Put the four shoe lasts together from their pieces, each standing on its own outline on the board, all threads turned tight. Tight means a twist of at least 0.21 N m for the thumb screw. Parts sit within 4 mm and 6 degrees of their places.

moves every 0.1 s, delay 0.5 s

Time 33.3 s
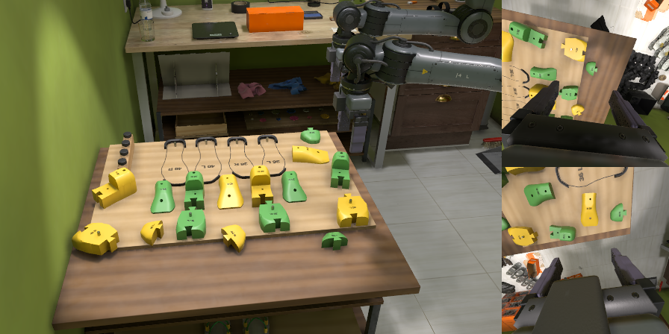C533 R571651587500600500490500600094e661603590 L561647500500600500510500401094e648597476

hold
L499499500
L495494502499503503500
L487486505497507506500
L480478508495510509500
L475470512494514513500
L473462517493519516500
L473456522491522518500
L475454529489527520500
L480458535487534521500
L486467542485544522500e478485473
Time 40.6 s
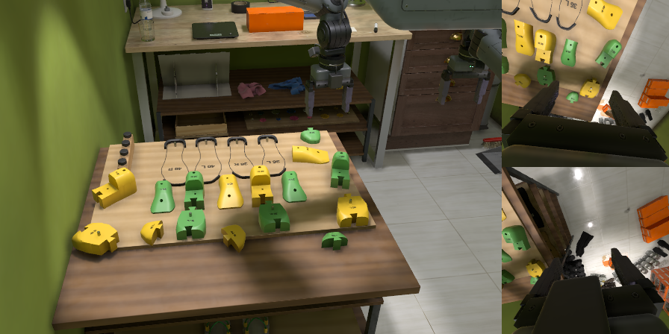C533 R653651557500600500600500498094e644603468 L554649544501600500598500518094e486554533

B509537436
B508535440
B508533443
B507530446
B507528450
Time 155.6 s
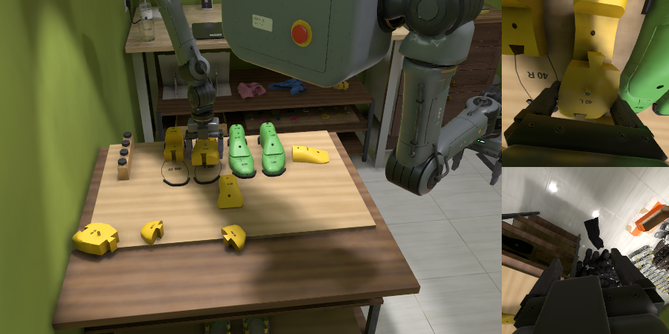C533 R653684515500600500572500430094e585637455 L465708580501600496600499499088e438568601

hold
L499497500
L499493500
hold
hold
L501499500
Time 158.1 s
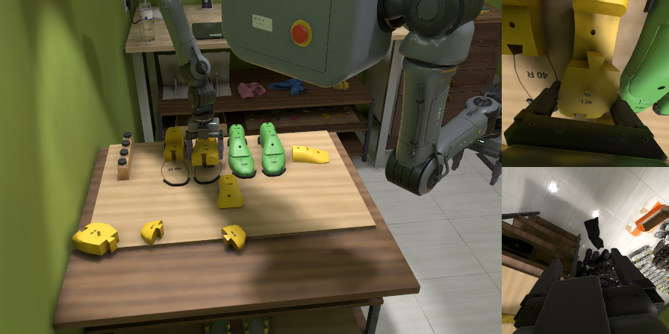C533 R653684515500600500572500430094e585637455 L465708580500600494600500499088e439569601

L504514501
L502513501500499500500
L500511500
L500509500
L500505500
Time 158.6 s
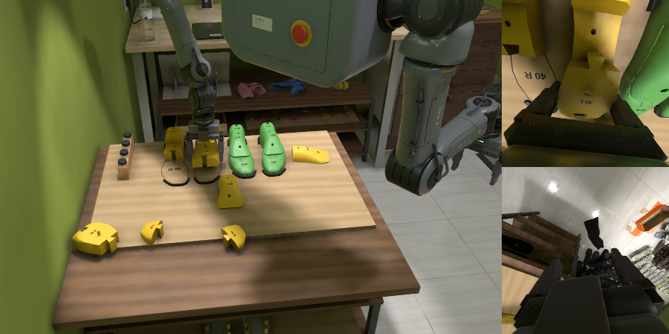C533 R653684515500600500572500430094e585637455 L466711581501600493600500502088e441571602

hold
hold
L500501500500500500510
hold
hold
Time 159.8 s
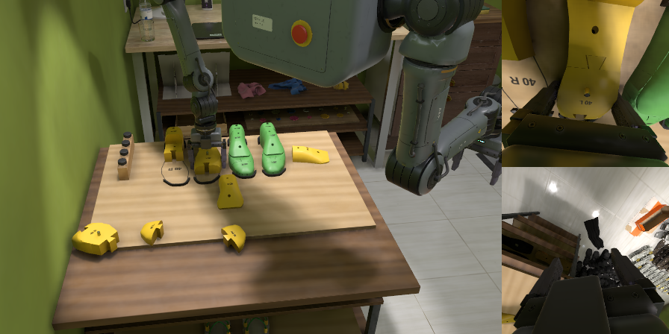C533 R653684515500600500572500430094e585637455 L467717581501600493600499502094e444576603

L486493462500524499500
L481500450500531498500
L478501445500535498500
L477501443500536499500e499520493
L478501443501536499500e497525489
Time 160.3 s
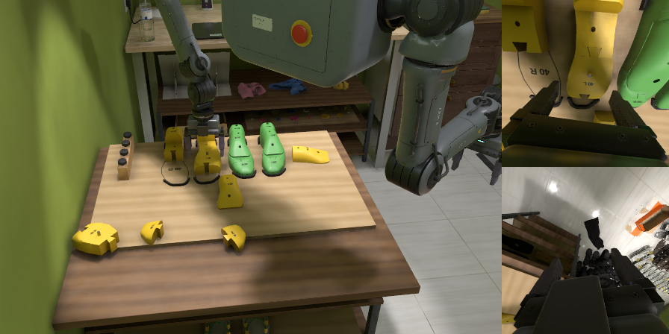C533 R653684515500600500572500430094e585637455 L465704578500600494600499495094e437566600

L478501442501536498500e498531486
L478502444501536498500e499535482
L478502444501536498500e496537475
L478501443501536498500e496539470
L478501443502536498500
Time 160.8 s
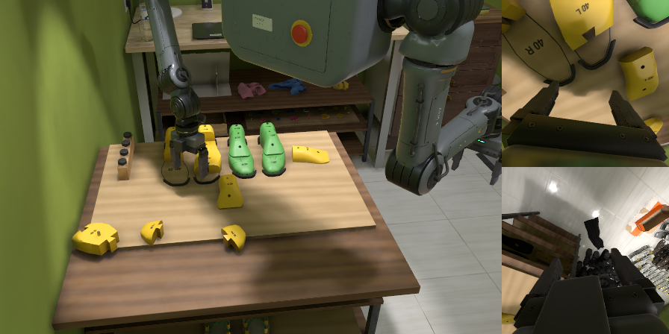C533 R653684515500600500572500430094e585637455 L452703547498600494574498433094e435573596

L480501446502535498500
L483501454502530499500
L486501464502524499500
L491503478501515499500
L496505490501507500500
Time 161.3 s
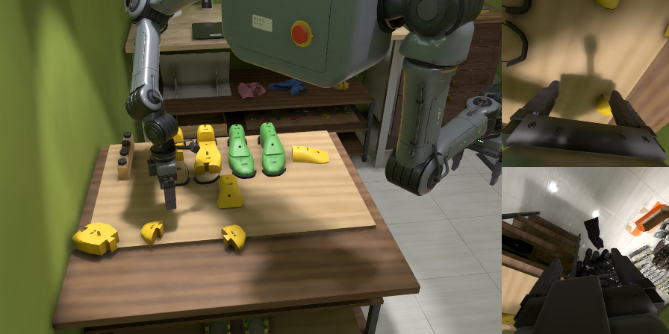C533 R653684515500600500572500430094e585637455 L441704519498600497521497402094e433590586

L499504498
hold
hold
hold
hold
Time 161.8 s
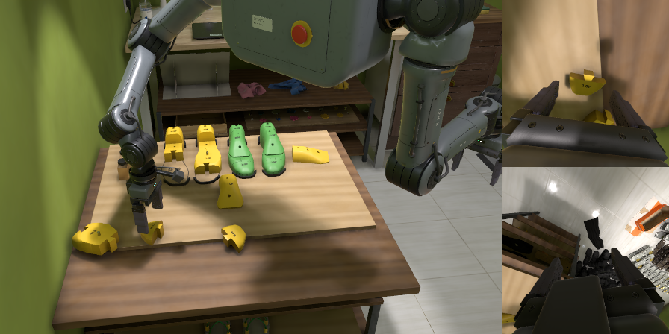C533 R653684515500600500572500430094e585637455 L433706499500600500476500403094e434606567

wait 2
L500510500
L501520499499500500500
L501522499
L501519500
L500511500
hold
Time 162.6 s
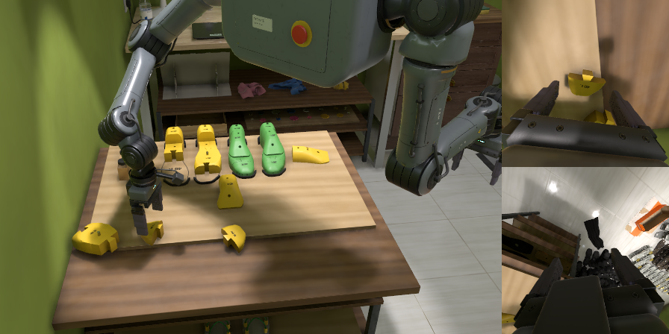C533 R653684515500600500572500430094e585637455 L433706499500600500476500403094e434607567

L500500500
hold
L500500500500500500460
L500500500500500500460
L500500500500500500460
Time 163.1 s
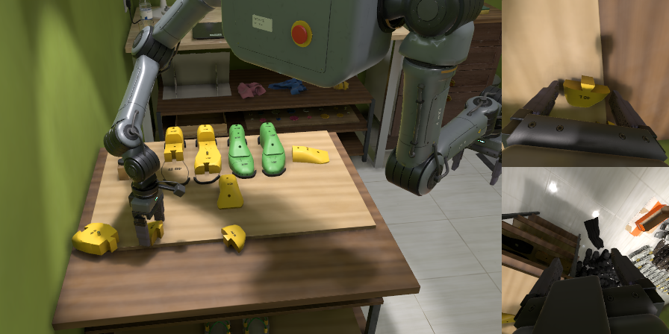C533 R653684515500600500572500430094e585637455 L433715498500600500476500403094e436610565

L500500500500500500460
L500500500500500500490
L500500500500500500490
L500500500500500500490
hold
hold
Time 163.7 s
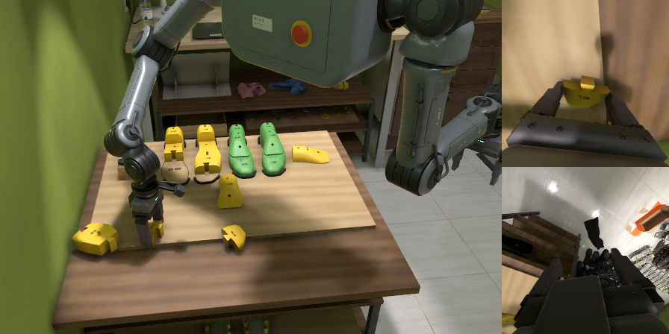C533 R653684515500600500572500430094e585637455 L433715498500600500476500403079e436610565

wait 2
L501495503500498500500
L504491508500494500500
L509492519500485500500
L514493531500477500500
L519493541500469500500
L522492548500462500500
L524491551500460500500e498466532
L524491552501460500500
L524492552500460500500
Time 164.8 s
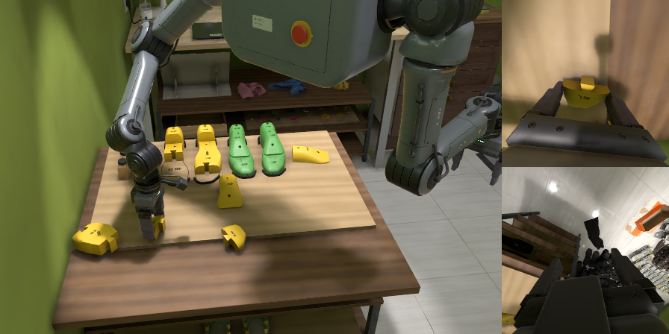C533 R653684514500600500572500430094e585637455 L436712504500600500493500400078e435604572

L524492551500459500500
L524491551500459500500
L524491550500460500500
L523492549500461500500
L521493545500464500500
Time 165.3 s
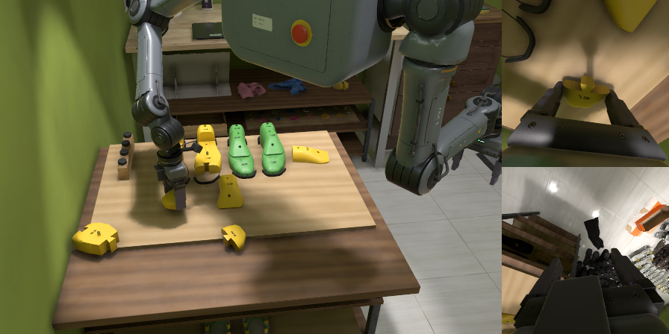C533 R653684515500600500572500430094e585637455 L449708531500600500560500420078e433585588

L516494535500472500500
L511497524500480500500
L506505512500489500500
L502511505
L501508501
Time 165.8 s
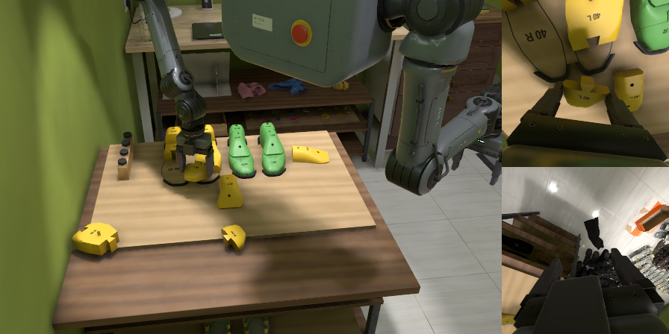C533 R653684515500600500572500430094e585637455 L461704556500600500597500477078e433572595

hold
L499500500
hold
hold
hold
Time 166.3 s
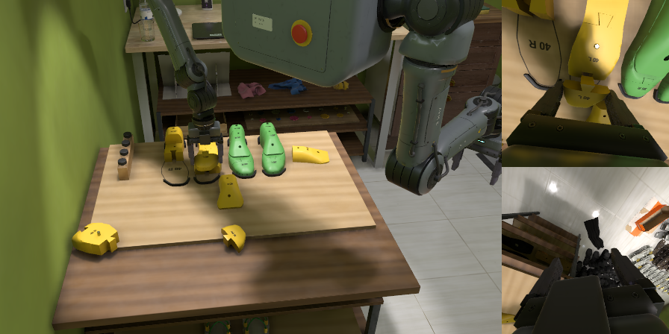C533 R653684515500600500572500430094e585637455 L467704568500600500600500509078e434570596

L500500500500499500500
hold
hold
hold
hold
L500501501
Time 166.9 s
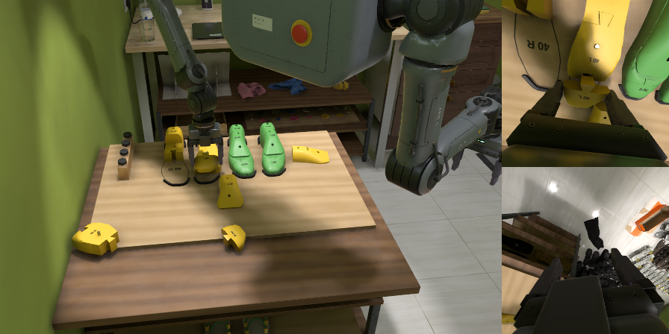C533 R653684515500600500572500430094e585637455 L467705568500600500600500509078e434571596

L500502502500499500500
L500503502
L500502501
L500502500
L500502500
L500502500
L500502500
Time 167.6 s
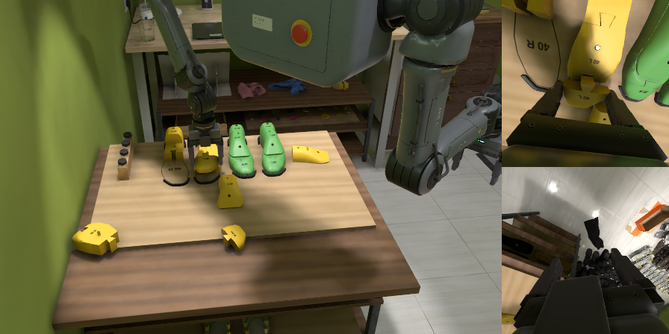C533 R653684515500600500572500430094e585637455 L467706568500600500599500510078e434571596

hold
hold
L500500500
hold
L500501500
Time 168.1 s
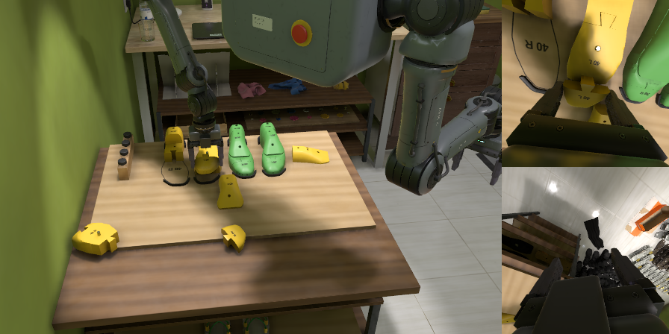C533 R653684515500600500572500430094e585637455 L467707568500600500599500510078e434572596

L500506500
L500512500
L500514500
L500513500
L499511500
L500510500
hold
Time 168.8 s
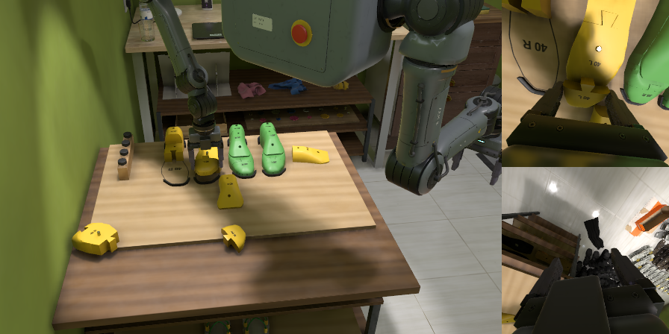C533 R653684515500600500572500430094e585637455 L467709568500600500599500510078e435574596

hold
hold
hold
L500501500500501500510
L500501500500501500506
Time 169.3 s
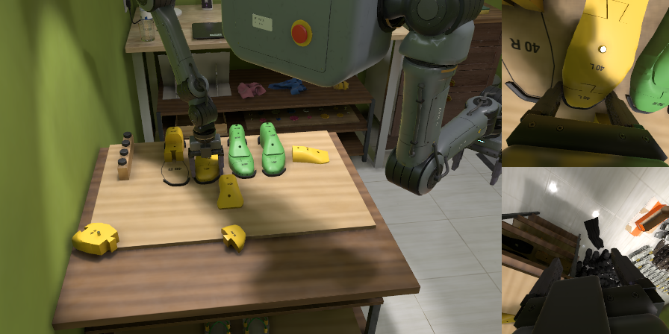C533 R653684515500600500572500430094e585637455 L467716568500600500599500510078e437579595

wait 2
L501494499
L502483498
L510476491500498500500
L525475478500497500500
L534481469500497500500
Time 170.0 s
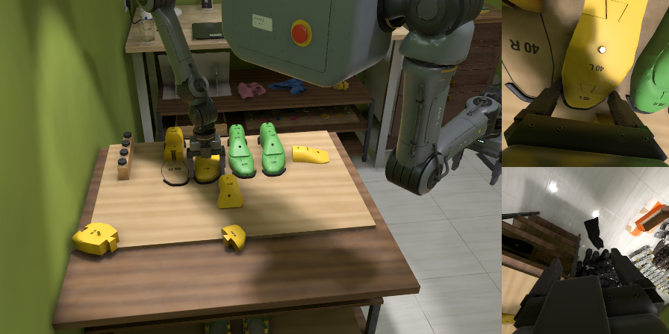C533 R653684515500600500572500430094e585637455 L467716568500600500600500509085e437580595

L535492468500497500500e510520501
L527500476500497500500
L516504487500498500500
L506504493
hold
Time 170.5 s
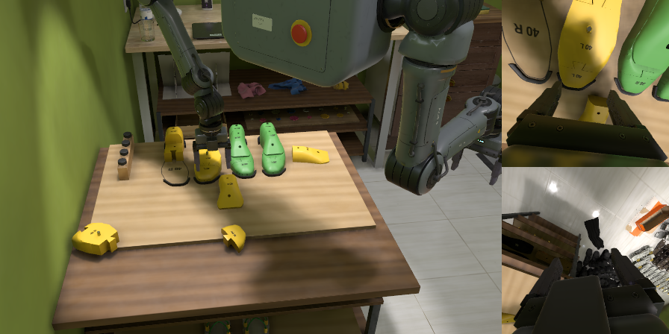C533 R652684515500600500572500430094e585637455 L474706562500600500599500512084e435576596

L501501500
hold
hold
hold
L499500500
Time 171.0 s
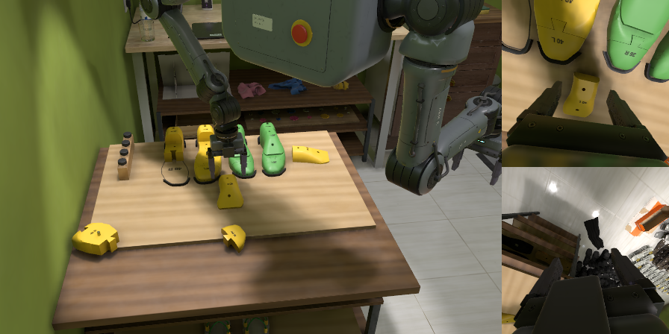C533 R653684515500600500572500430094e585636455 L484706552500600500599500516084e440585595

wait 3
L500512500500500500486
L499524500
L500526499
L500522499
L500513500
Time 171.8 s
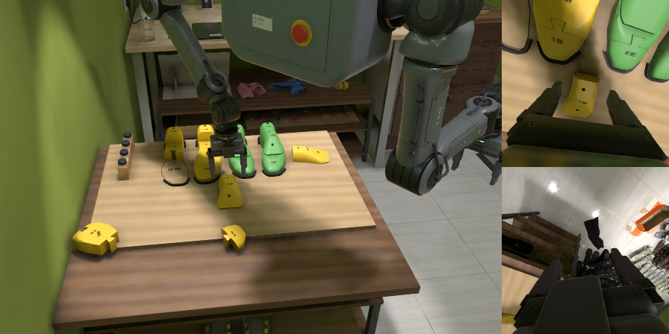C533 R653684515500600500572500430094e585636455 L484706552500600500599500516084e440585595

hold
hold
hold
hold
hold
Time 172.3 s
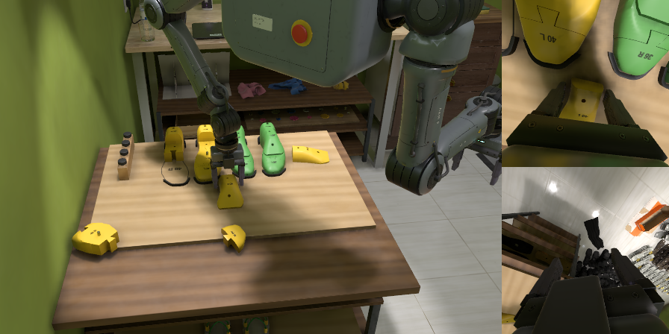C533 R653684515500600500572500430094e585636455 L484716552500600500599500516070e443592593

L500500500500500500460
L500500500500500500460
L500500500500500500460
hold
L500500500500500500460
L500500500500500500490
L500500500500500500490
L500500500500500500490
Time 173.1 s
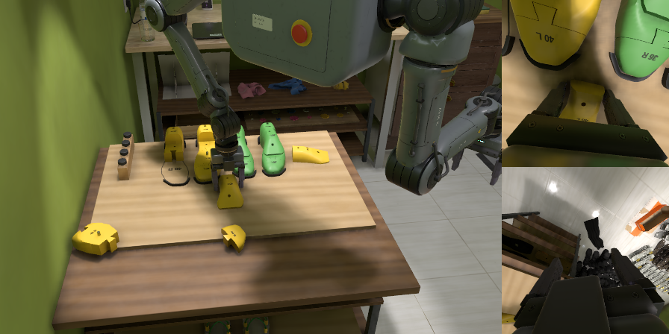C533 R653684515500600500572500430094e585636455 L484717552500600500599500516062e443593593

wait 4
L499490502
L497480507
L492477520
L488477534499500500500
L484481545
L481485549
L481488550
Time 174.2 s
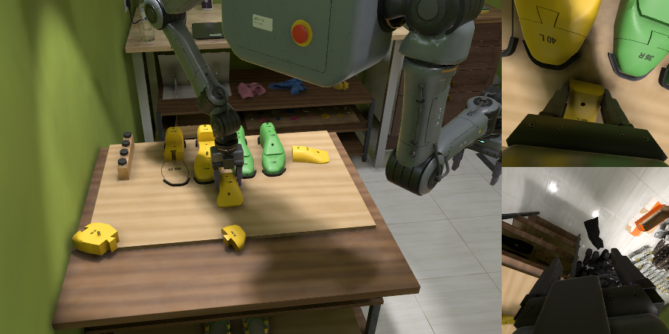C533 R653684514500600500572500430094e585636455 L483713553500600500599500516057e441589594

L481488551
L481488551499499500500
L482489549
L484495542
L487501534
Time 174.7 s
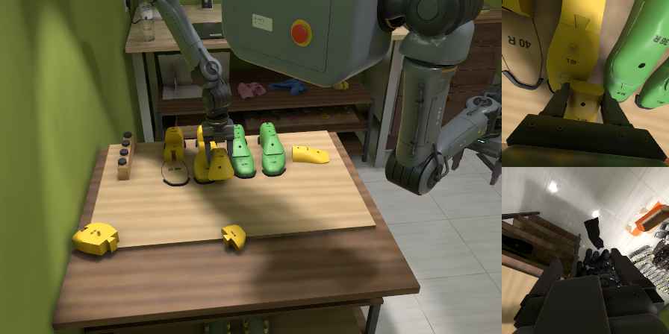C533 R653684515500600500572500430094e585636455 L475703577500600500599500516057e436570598

L492510520
L498515508
L500511501
hold
L499500500
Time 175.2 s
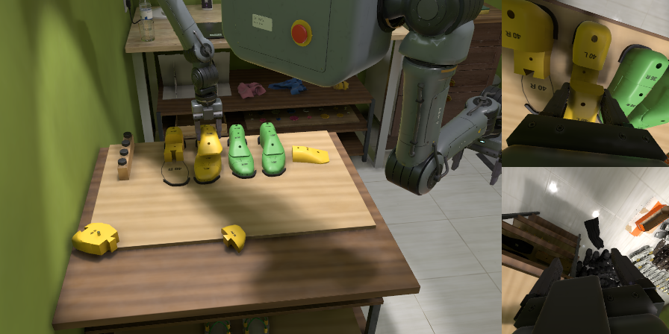C533 R653684515500600500572500430094e585636455 L466700602500600499599500517057e434561599

hold
hold
hold
hold
hold
